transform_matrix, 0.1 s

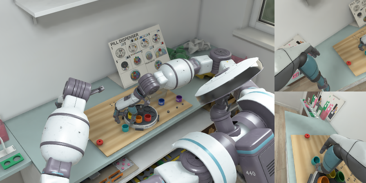R 659 76 73, 0 1 -100, 71 70 0, 28, tips 21 25 153, 22 92 155, 9 55 93. L 613 383 288, 0 0 -100, -100 0 0, 119, tips 22 14 152, 30 -130 154, 6 -130 154. Base. Camera -297 808 1147, 61 -52 -59, -65 -76 0
right matrix: -0.704 0.710 -0.002 0.659 0.710 0.704 0.008 0.076 0.007 0.005 -1.000 0.073; gripper: 0.028; thumb: 0.021 0.025 0.153; index: 0.022 0.092 0.155; middle: 0.009 0.055 0.093
left matrix: 0.001 -1.000 -0.001 0.613 -1.000 -0.001 0.000 0.383 0.000 0.001 -1.000 0.288; gripper: 0.119; thumb: 0.022 0.014 0.152; index: 0.030 -0.130 0.154; middle: 0.006 -0.130 0.154
base: 0.000 0.000 0.000

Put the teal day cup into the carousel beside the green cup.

right matrix: -0.699 0.715 0.003 0.657 0.715 0.699 -0.001 0.078 -0.003 0.001 -1.000 0.066; index: 0.022 0.092 0.154; middle: 0.008 0.054 0.092
